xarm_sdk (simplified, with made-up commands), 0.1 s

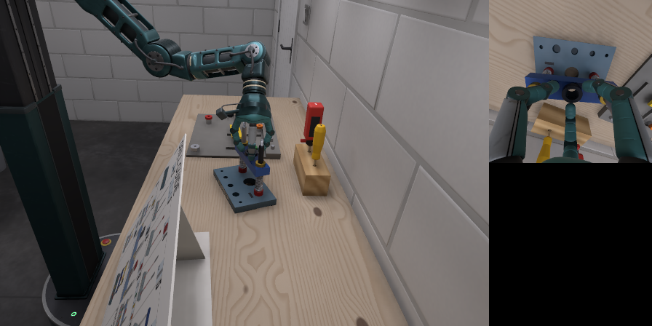R 569 -221 127, 1 0 -100, 8 100 0, 43, tips 0 -30 153, 27 15 152, -25 14 153. Base. Camera 499 -1008 547, 6 86 -51, 100 -4 4
arm.set_servo_cartesian([568.8, -220.8, 127.4, 180.0, 0.4, 175.3])
arm.set_gripper_position(248)
arm.move_thumb(0.0, -30.1, 152.6)
arm.move_index(26.6, 15.4, 152.2)
arm.move_middle(-24.8, 14.3, 152.7)
base.move(0.0, 0.0, 0.0)

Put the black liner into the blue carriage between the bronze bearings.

arm.set_servo_cartesian([568.9, -220.7, 127.3, 180.0, 0.4, 175.3])
arm.set_gripper_position(249)
arm.move_thumb(0.0, -30.2, 151.6)
arm.move_index(26.3, 14.6, 153.1)
arm.move_middle(-25.8, 14.6, 152.7)
base.move(0.2, 0.0, 0.0)
